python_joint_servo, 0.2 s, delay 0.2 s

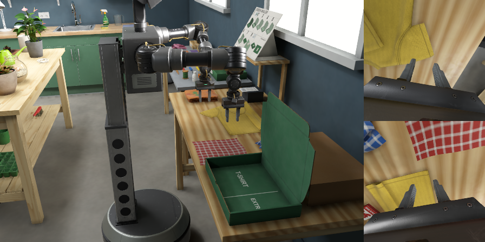R joints 93 19 -115 100 -66 -1 80, 500 -153 909, 0 0 -100, -100 -1 0, 44. L joints 94 23 -117 120 -66 -10 -86, 419 170 909, 0 0 -100, -100 -1 0, 45. Torso joints 798. Base. Camera -3 -1778 1658, 13 90 -41, 99 -15 -2
right.servo_j([1.621, 0.332, -1.999, 1.748, -1.161, -0.024, 1.396])
right.gripper.move(0.044)
left.servo_j([1.633, 0.398, -2.041, 2.087, -1.153, -0.167, -1.494])
left.gripper.move(0.045)
torso.move(0.798)
base.move(0.000, 0.000, 0.000)

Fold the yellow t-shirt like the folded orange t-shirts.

right.servo_j([1.608, 0.340, -1.998, 1.799, -1.161, -0.056, 1.434])
left.servo_j([1.621, 0.366, -2.060, 2.156, -1.147, -0.213, -1.403])
torso.move(0.797)
